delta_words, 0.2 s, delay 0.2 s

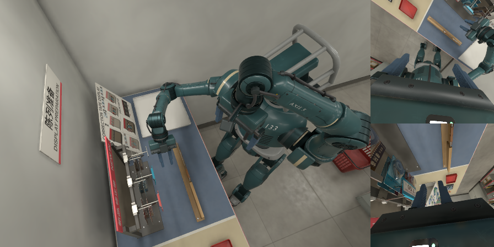R -92 836 339, 16 82 -55, 95 3 31, 30. L 134 483 291, 0 100 0, -64 0 77, 110. Base. Camera 1106, -1 84 55, 100 1 0

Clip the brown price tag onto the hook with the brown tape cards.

R right 52 down 85 away 30 tipright 1 L right 0
